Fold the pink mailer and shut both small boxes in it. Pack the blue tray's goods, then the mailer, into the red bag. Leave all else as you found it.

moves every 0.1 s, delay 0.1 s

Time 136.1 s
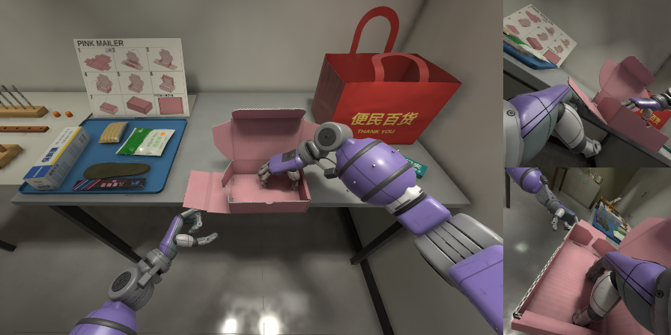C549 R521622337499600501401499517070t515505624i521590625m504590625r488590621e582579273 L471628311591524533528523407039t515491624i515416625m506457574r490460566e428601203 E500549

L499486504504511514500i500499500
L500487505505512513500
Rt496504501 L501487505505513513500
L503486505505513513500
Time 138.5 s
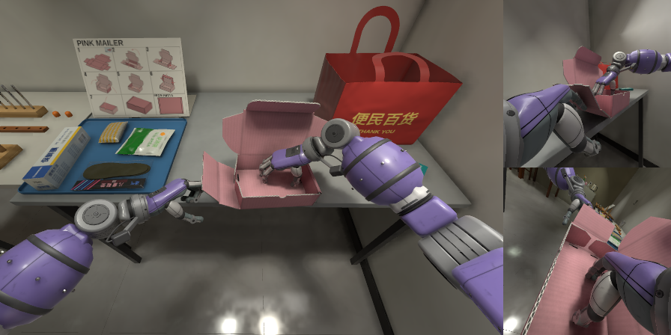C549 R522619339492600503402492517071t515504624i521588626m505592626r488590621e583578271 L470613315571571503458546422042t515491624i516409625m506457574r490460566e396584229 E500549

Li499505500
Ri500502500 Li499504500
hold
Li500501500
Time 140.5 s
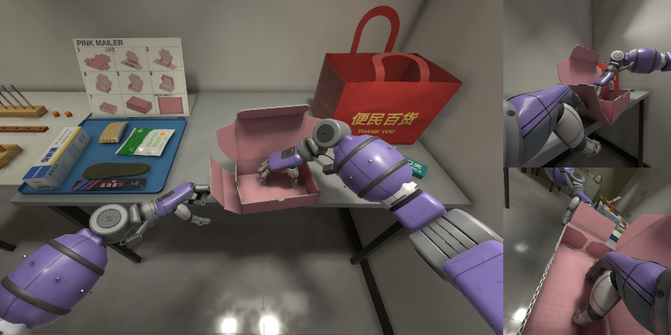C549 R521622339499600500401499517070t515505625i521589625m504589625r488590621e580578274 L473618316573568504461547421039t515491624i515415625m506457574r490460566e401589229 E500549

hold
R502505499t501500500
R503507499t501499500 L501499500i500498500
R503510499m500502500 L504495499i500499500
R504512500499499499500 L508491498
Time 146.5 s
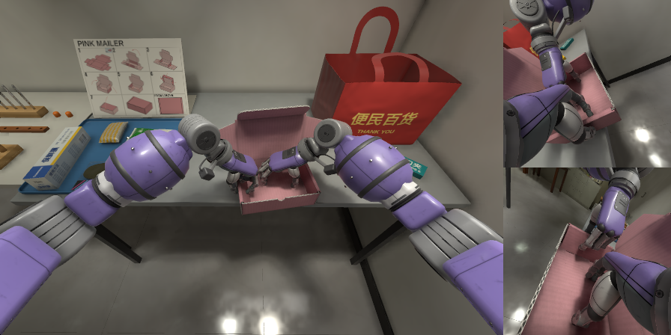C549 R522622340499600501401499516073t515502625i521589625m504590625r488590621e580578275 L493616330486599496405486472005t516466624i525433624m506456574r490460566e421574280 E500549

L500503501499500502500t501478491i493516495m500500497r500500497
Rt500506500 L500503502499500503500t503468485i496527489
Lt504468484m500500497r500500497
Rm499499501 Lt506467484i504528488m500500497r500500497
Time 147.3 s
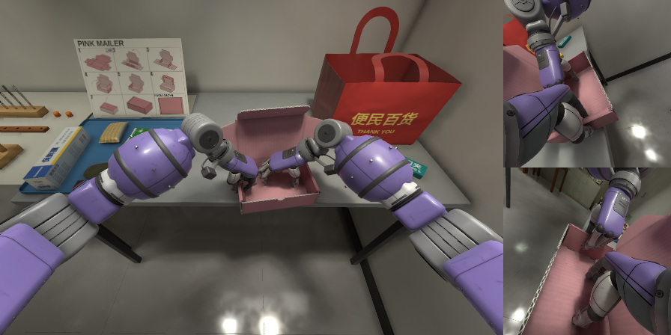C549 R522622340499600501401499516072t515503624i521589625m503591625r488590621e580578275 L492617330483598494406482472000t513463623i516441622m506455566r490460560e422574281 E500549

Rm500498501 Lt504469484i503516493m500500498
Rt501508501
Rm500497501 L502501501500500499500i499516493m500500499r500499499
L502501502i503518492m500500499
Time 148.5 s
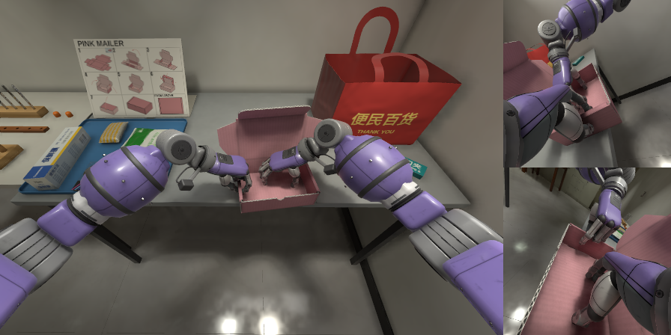C549 R522623341499600501401499517072t515503624i521589625m503591625r488590621e580578275 L491616331513599503405513473000t515460622i528444622m506454563r490457556e413578272 E500549

Rm502494501 L501502503500500500500i493513494
Rt500510500 L503503505498500507500i499518491
L504505506497500511500t503473486i501520490
Rm502494501 L504506506496500513500
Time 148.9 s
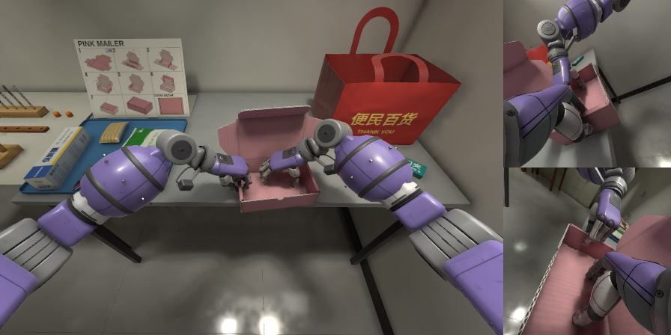C549 R522623341499600501401499517071t515504624i521589625m504590625r488590621e580578275 L491617331508600502404509473000t514459622i520442623m506455562r490457556e413578272 E500549

Rt500509501 L504507505496500514500
L504508505496500513500t506472486
L503508505497500510500
Rt501508500
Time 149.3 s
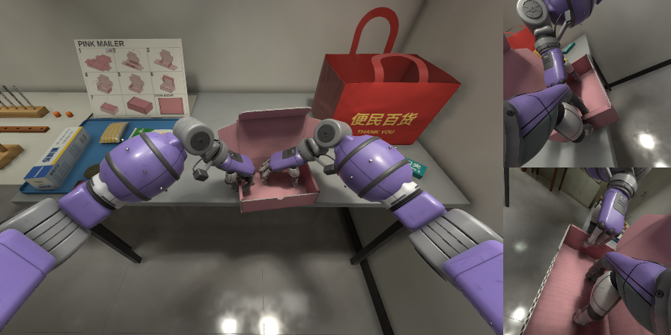C549 R522623341500600501401499517069t514505625i521589625m504589625r488590621e580578275 L492617332489599497404489473000t515460622i520443622m506455562r490457556e419574279 E500549

L501508503500500502500
hold
hold
Rt501507500 L501510503500500496500t502484494i499509497
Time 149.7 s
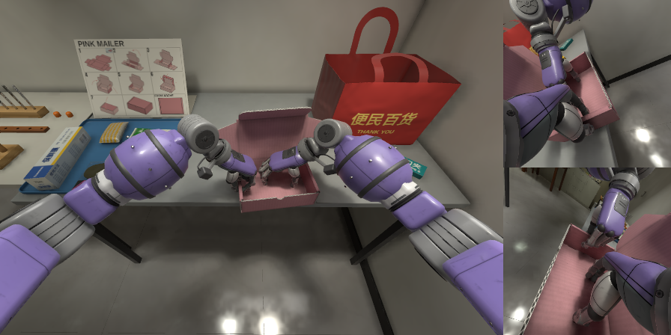C549 R522623341499600501401499517069t514505624i521589625m505589625r488590621e580578275 L492617331487599497405486473000t515461623i520443621m506455563r490457556e421573281 E500549

L501513503501500493500t500499500i500501500
L500513503501500495500t500499499i500499500
Rt502507501m500497501 Lt501497499i501499500
Lm500500502
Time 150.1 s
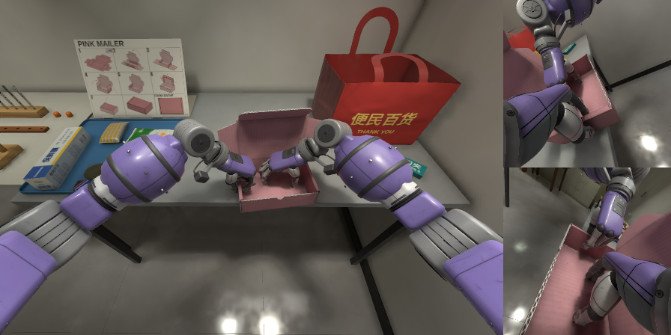C549 R522623341499600501401499517069t515505624i521589625m505589625r488590621e580578275 L493618332493600498404493473001t514466624i520444621m507454559r490457556e419575279 E500549

Li500501500
Rt502506500 Lt501493498i500502500
Lt501492498i500503500
Rt502505500 L498507501t501499500i496490504m499502516r500503510
Rm500497500 L498502501t501498500i495488504m499502515
L499495501499500499500t501494499i496494502m500501513r500501507
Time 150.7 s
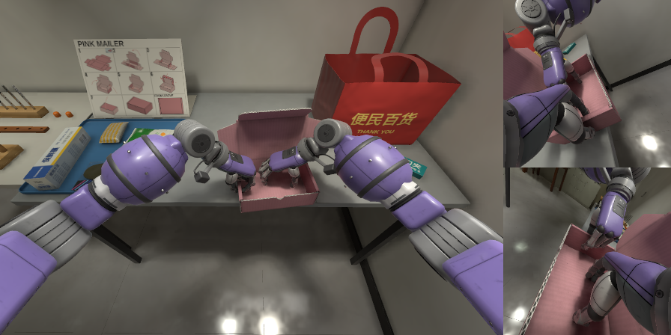C549 R522623341499600501401499516069t515505624i521589625m504589625r488590621e580578275 L493618332493600499404493473002t514466624i520443623m507455560r490458558e419575279 E500549

L499486501499500498500t500504500i498500500m500499510r500500503
Rm500498501 L499477502500500496500t500507500m500499507r500500501
Rt502505501 L499467503501501495500t500507500m500499502
L498466503501501495500t500502500
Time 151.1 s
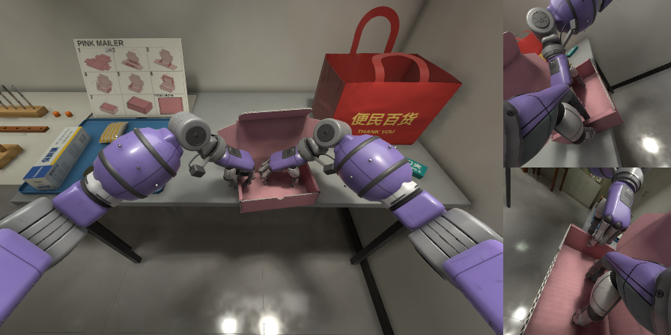C549 R522623340500600501401500516069t515505624i521589625m504588625r488590621e580578275 L492611332495600499404495473007t515468624i516436625m506457575r490460566e418573279 E500549

Rm500499501 L500479502m500500499
hold
hold
L500501501
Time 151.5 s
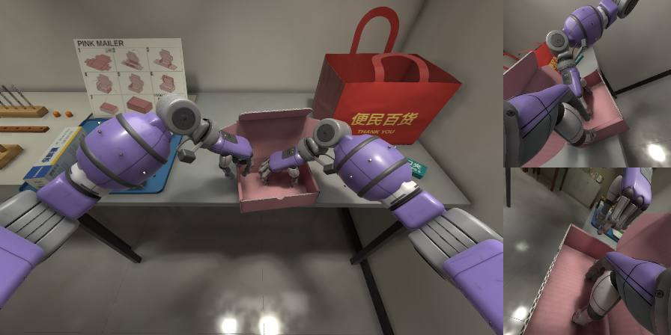C549 R522623340500600501401500516069t515505625i521589625m504588625r488590621e580578275 L492602332500600500403500474009t515471624i515436625m506456575r490460566e416570280 E500549

hold
Rt503504500m499500501 Lt500504502i500494502m500500504r500500501
Rm499500502 Lt500517503i500483503m499498519r500502513
Lt500530501i502469501m497477541r498489539
Lt500534497i502468497m496445543r497453553
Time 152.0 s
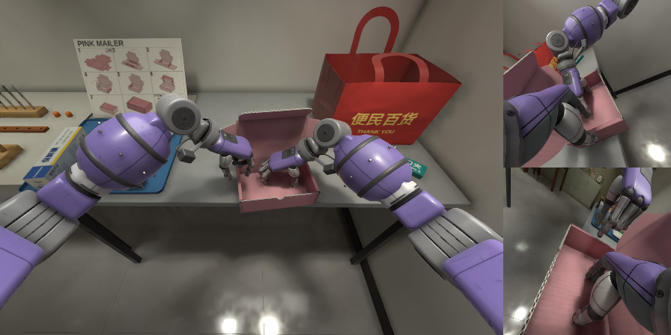C549 R522623340500600501401500516069t515505624i521589625m504588625r488590621e580578275 L492602332500600500403500474026t515482627i515424628m506456589r490462575e416570280 E500549

Rm499501501 Lt500525496i505477496m499448527r497436538
Lm501463507r500454514
Li503496499m501484500r501476499
Rt503503500 Lr500490498
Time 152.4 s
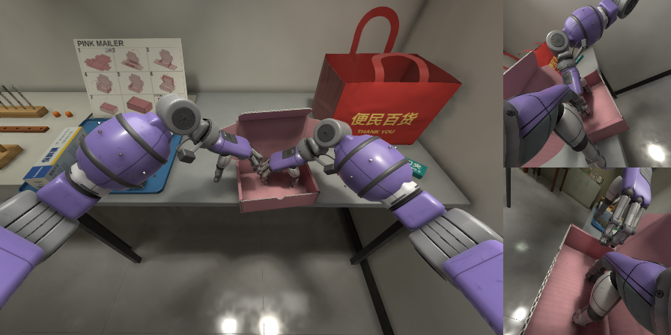C549 R522623340500600501401499516069t515505624i521589625m504589625r488590621e580578275 L492602332500600500403500474095t515512623i520395624m504398625r488402623e416570280 E500549

R500501501500500500500
Rm499501502
Rt500500501m500502501 Lr500499500
Rt498497500m500501500
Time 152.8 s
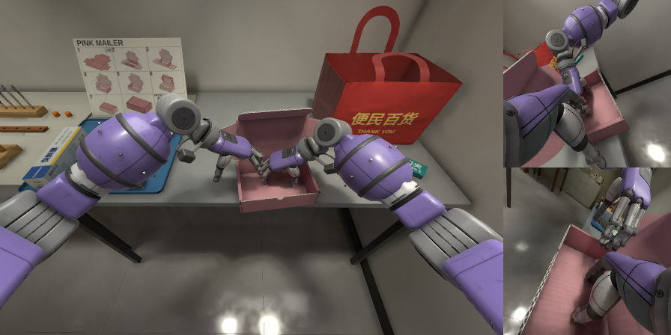C549 R522622340499600501401499515067t517508624i521589625m504589626r488590621e580578274 L492602332500600500403500474095t515512623i521394624m504394625r487394621e416570279 E500549

hold
R500500500500500500500
Rt499499500m500501500
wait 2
Rt500497500i500503500m500502500r500502500 L487494501498495497500t500497501i500507501m500503500r500503500
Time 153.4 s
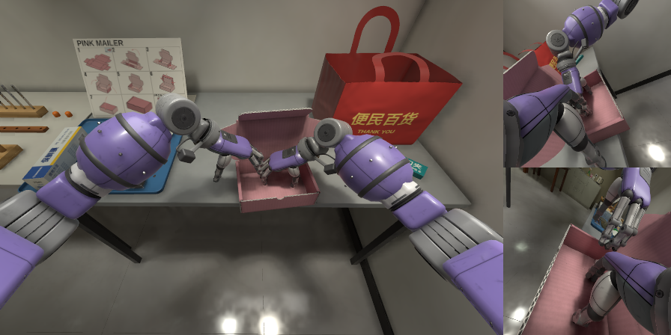C549 R522622340499600501401499516070t515504624i521589625m504590626r488590621e580578274 L492602332500600500403500474095t515512623i521394624m504394625r487393622e416570279 E500549

Rt500493500i500507500m500507500r500507500 L476489502496490494500t500492501i500513501m500509500r500509500
Rt500493500 L477491504495487492500t500489501i500515501m500512500r500512500
L484494505494486491500t500488500i500512500m500512500r500512500
L488495506494485491500t500488500i500512500m500512500r500512500
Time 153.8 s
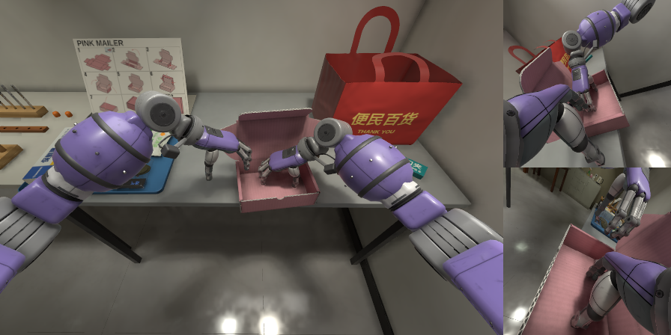C549 R522622340499600501401499516083t515498625i521595625m504596626r488596621e580578274 L485598333508600495408505462084t515504624i521407625m504403625r487402622e410570276 E500549

L488496506494484491500t500488500i500512500m500512500r500512500
R500498499499501499500 L488496506494485491500t500487500i500505500m500512500r500512500
R499497497498503499500 L488496506494485490500t500495500i500504500m500505500r500505500
R492498497499509500500 L489497505494485491500t500497500m500505500r500505500
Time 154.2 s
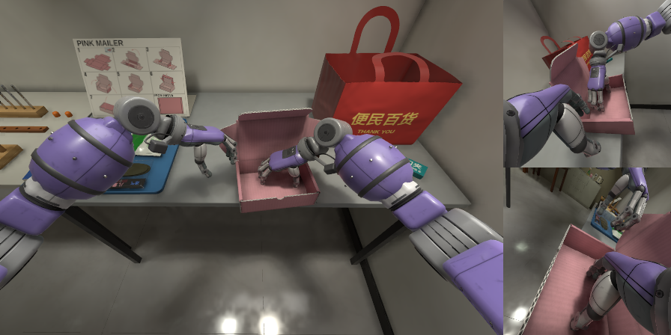C549 R522622340500600501401500516085t515496624i521596625m504597626r488597621e580578274 L480596335523597490420513441054t515489624i521421625m504418625r487418622e406571271 E500549

R484501499500514500500 L489497505494484491500t500497500
R482503499500515500500 L488496505494484491500t500498500i500502500m500501500
R485506499500513500500 L488496506494485491500t501490499i500506499m500502499
R492511500500507500500 L488497506494485491500t501483498i500510499m500505499
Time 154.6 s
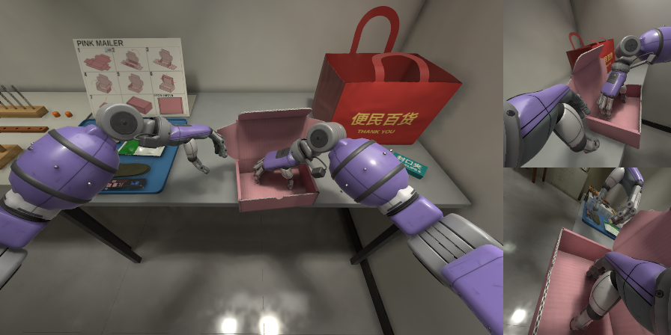C549 R517622339500600500406500533085t515496624i521596625m504597626r488597621e579580272 L475594338539591488439516423046t515485624i521423625m504422625r487422622e402573265 E500549

R497516500500502500500m500502500 L488497505494484491500t500501500i500498500m500501500
R500516499m500505501 L489497506494485491500t499507501m500499501
Rt500502500m499507501 L489498507494485491500
Rt500503500m500509501 L489499508493484491500t500503500
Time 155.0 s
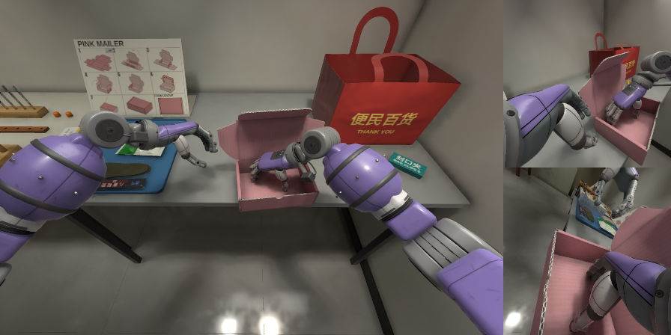C549 R514623340499600501408499540084t515494624i521596625m504591624r488597621e578581272 L471592341554584491461515409040t515480624i521425625m504424625r487423622e399574261 E500549

Rt500504500m499510501 L490498510494484491500
Rt500505501m499512502 L492499514494485491500
Rm499512501 L493501517494485490500
Rm499513502 L495503523494484490500
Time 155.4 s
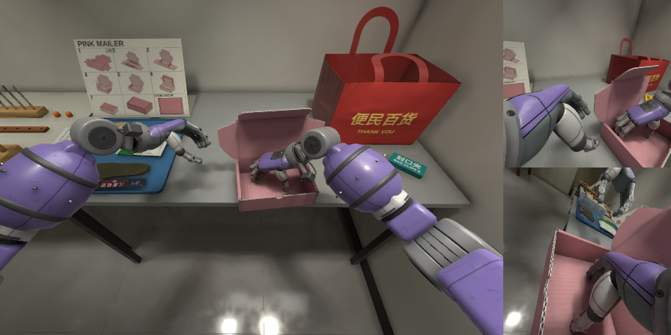C549 R514623340499600501408499540085t515495624i521597625m504592624r488597621e578581272 L467591345566575497485510402044t515483624i521423625m504424625r487423622e398576258 E500549

Rt501505501m499514501 L497504528494485491500
Rt501505501m499515501 L502503538495488493500
Rt501506501m499516501 L506503543497491496500
Rm499516501 L505503529498495498500
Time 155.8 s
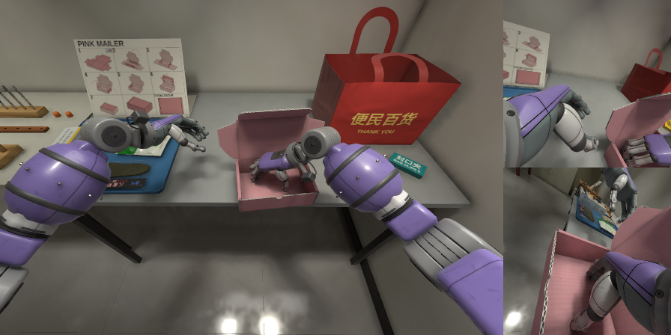C549 R514623340499600501408499540084t515495624i521597625m504593624r488597621e578581272 L466591357576565506507502400044t515483624i521423625m504424625r487423622e404579262 E500549

Rm499516501
Rm498516501 L500501502
Rt500506502
L500501502
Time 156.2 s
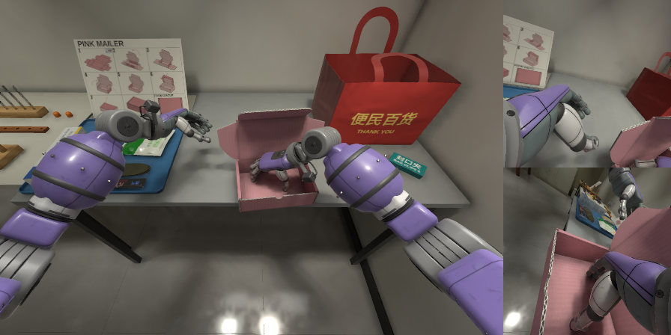C549 R514623340499600502408498540086t515496624i521597625m504596625r488597621e578581272 L468591364576564508511500401044t515483624i521423625m504424625r487423622e409579267 E500549

hold
Rt500504501m500508500 L499501502
Rt500508501i500496501m501500500 L498501503
Rt500515501i500492501m500496500
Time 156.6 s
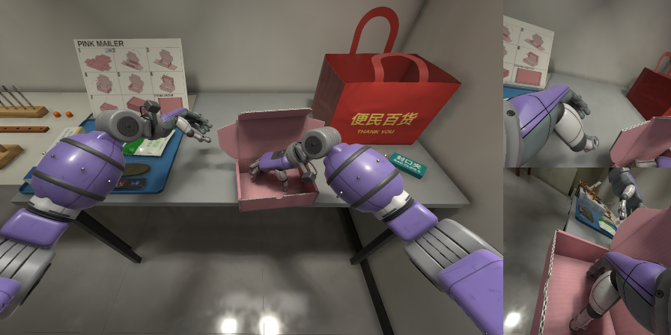C549 R514623340499600501408498540088t515496625i521597625m504601626r488597621e578581272 L468591364576564509511500401044t515483624i521423625m504424625r487423622e409579267 E500549

Rt500521501i500489501m500494500
Rt500521502i500492501
Rt500519502i500493501
Rt500514502i500496501m500496501 L507502502
Rt500512501 L518503504
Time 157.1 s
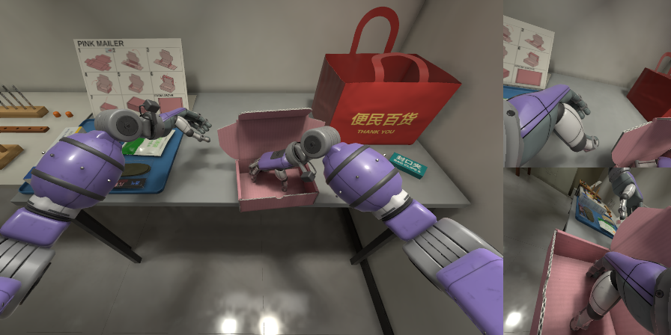C549 R514623340499600501408499540085t515497625i520593626m504600625r488597621e578581272 L467591364576564509511500401044t515483624i521423625m504424625r487423622e409578267 E500549

Rt500511501i501497501m501497501 L525502502500502500500
L524502498500505500500e506500506
L518501491500509500500
L512500483500513500500
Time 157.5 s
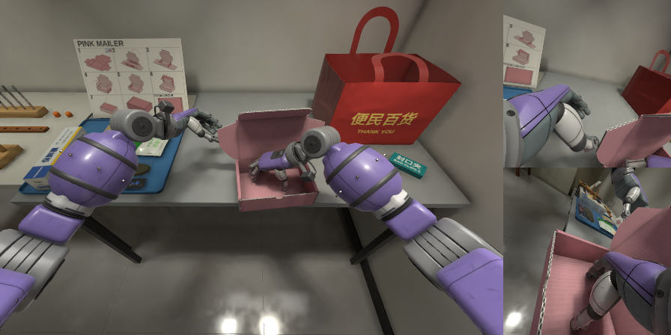C549 R514623340499600501408499540085t515497625i521593626m504600625r488597621e578581272 L476592364577564506508500400044t515483624i521423625m504424625r487423622e412579270 E500549

L510501478500516500500
L510502478500518500500
L514502480499517500500
L518501481499513500500t501505501
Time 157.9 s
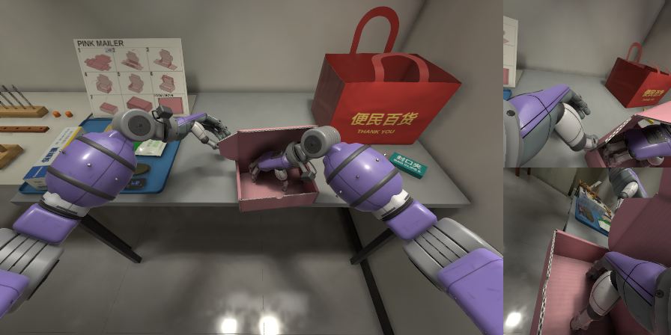C549 R514623340499600501408499540085t515497625i521593626m504600625r488597621e578581272 L481592354576564489486500401040t515479624i521423625m504424625r487423622e411578269 E500549

L523500486499508500500t502507501
L527498492t503508501
L528496501
L527494509t504504501
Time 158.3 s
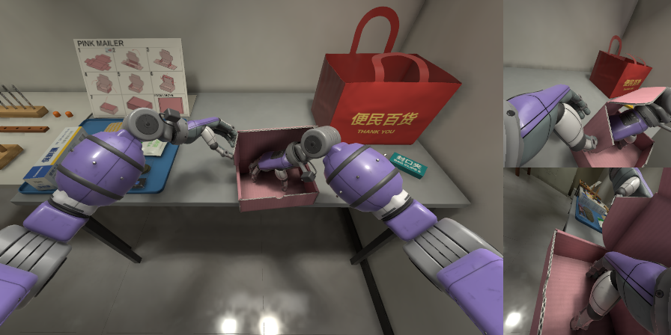C549 R514623340499600501408499540085t515497625i521593626m504600625r488597621e578581272 L490591347573564478472500404044t513483624i521423625m504424625r487423622e414579271 E500549

L524494516
L520494521t504500500
L514496519t503497500
L507499510t502496500
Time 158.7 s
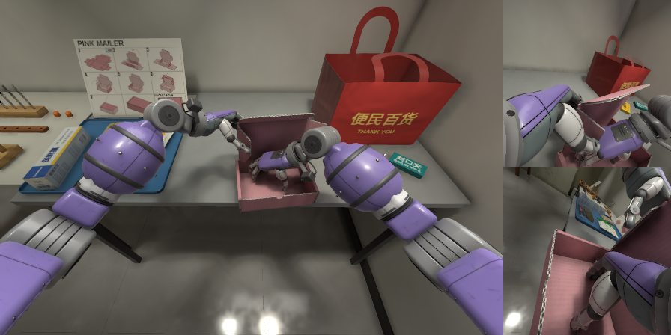C549 R514623340499600501408499540085t515497625i521593626m504600625r488597621e578581272 L500588353573564478472499404050t515489625i521423625m504424625r487423622e422578278 E500549

Lt501495500
Lt499495500i500503500m500502500r500505500
Lt498490498i500506499m500503499r500506500
Lt499484500i501507501m500509501r500509500
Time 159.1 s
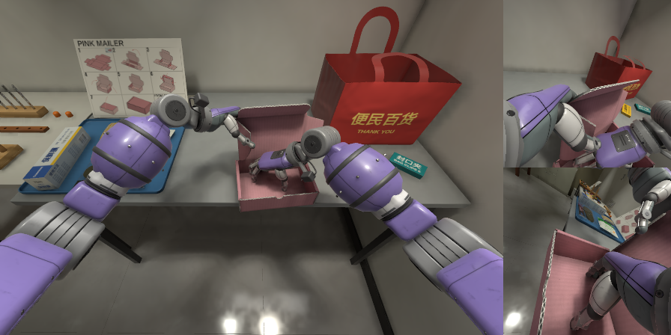C549 R514623340499600501408499540085t515497625i521593626m504600625r488597621e578581272 L502588355574564478472499404048t517486625i521423625m504424625r487424622e424577279 E500549

Lt499484500i503507501m499508501r499510500
L499501502t498487500m500509500r499510499
Lt497492499i501507500m500510498r500510499
Lt497495499i500505500m500511498r501510498
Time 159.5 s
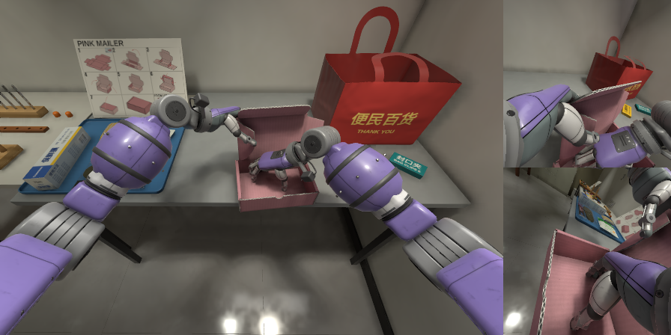C549 R514623340499600501408499540085t515497625i521593626m504600625r488597621e578581272 L502588355574564479473499404030t517475626i523427626m503433626r487436621e424577279 E500549

Lt499494499i500505500m500511498r501510498
Lt501491499i501503500m501511497r501508498
hold
hold
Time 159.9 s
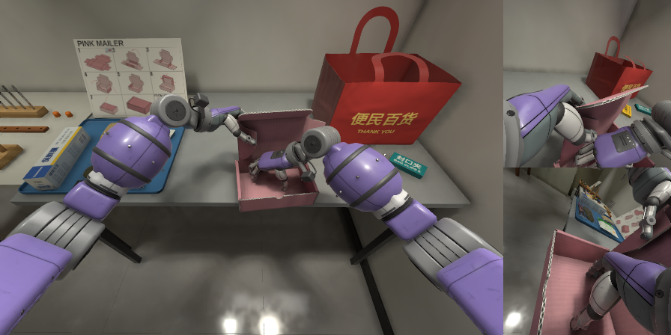C549 R514623340499600501408499540085t515497625i521593626m504600625r488597621e578581272 L502588355574564479472499404018t516471625i524432627m504442625r488448619e424577279 E500549

hold
hold
hold
hold
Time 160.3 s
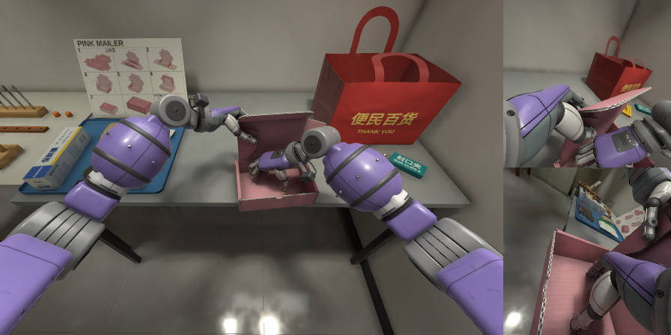C549 R514623340499600501408499540085t515497625i521593626m504600625r488597621e578581272 L502588355574564479472499404014t516468625i524433627m504444625r488450619e424577279 E500549

L500500501
hold
hold
Lt499498500i497507499m500498501r499497503
Li497510499r499499503
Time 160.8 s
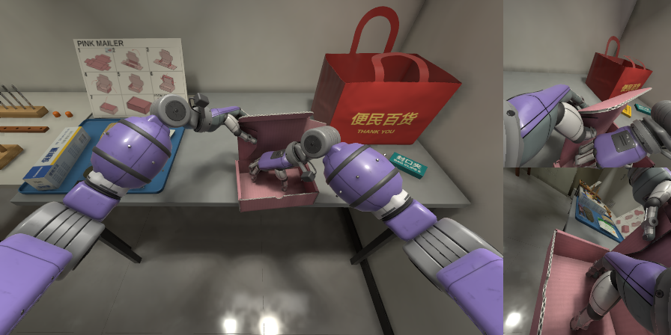C549 R514623340499600501408499540085t515497625i521593626m504600625r488597621e578581272 L502588355574564479472499404013t516468625i524433627m504445625r488450619e424577279 E500549

Lt499498499i498509499
Lt500495499i499502499m500501500r500499500
Lt501481494i499508497m500504498
Lt503469487i499515493m500508496
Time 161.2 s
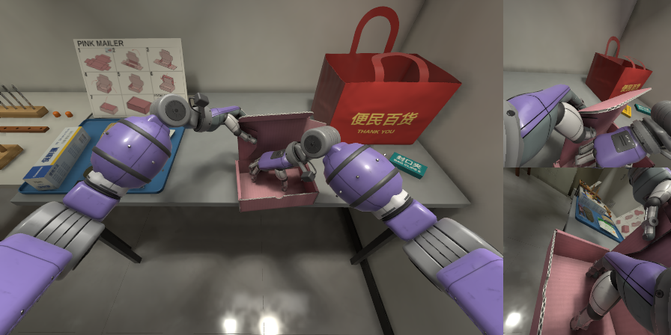C549 R514623340499600501408499540085t515497625i521593626m504600625r488597621e578581272 L502588355574564479472500404010t515467625i521439626m504443625r487448621e424577279 E500549

Lt504465483i499521491m500511495
Lt504468484
Li498521491
hold
Lm502510495
